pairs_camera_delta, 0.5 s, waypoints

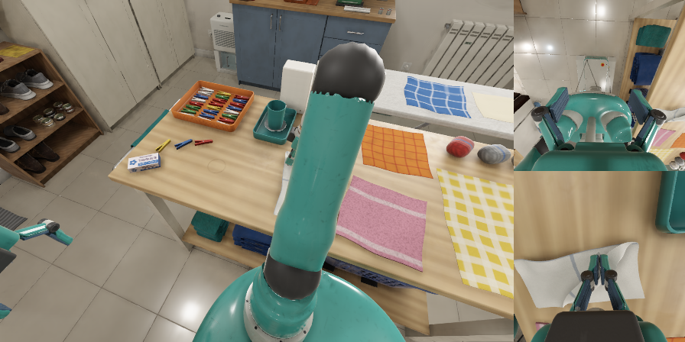R 117 -38 775, -24 55 80, 34 -72 60, 2. L -344 159 347, 0 61 79, 34 -75 57, 96. Camera 641, 0 -61 -79

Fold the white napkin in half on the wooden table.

R: position x=+40 y=-29 z=-2 rotation rx=-4.7 ry=+3.7 rz=+30.4 grip=+3 | L: position x=+0 y=+0 z=+1
